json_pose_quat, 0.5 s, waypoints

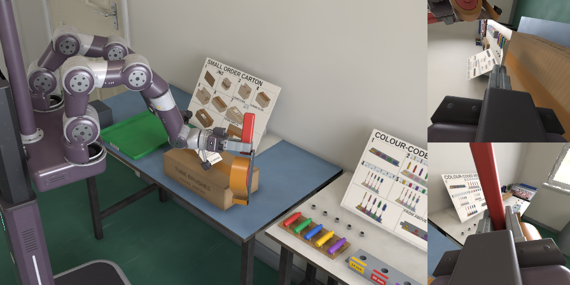R 505 -440 1080, 69 -72 -1, -67 -64 38, 26. L 484 -149 953, 22 -93 -28, -7 27 -96, 0. Base. Camera -345 -1601 2014, 44 71 -54, 85 -53 0
{"right": {"position": [0.505, -0.440, 1.080], "rotation": [0.396, 0.694, -0.149, 0.582], "gripper": 0.026}, "left": {"position": [0.484, -0.149, 0.953], "rotation": [0.070, -0.095, 0.793, -0.597], "gripper": 0.000}, "base": [0.000, 0.000, 0.000]}

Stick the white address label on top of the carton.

{"right": {"position": [0.504, -0.440, 1.081], "rotation": [0.399, 0.694, -0.146, 0.582], "gripper": 0.000}, "left": {"position": [0.483, -0.141, 0.904], "rotation": [0.065, -0.097, 0.827, -0.549]}}
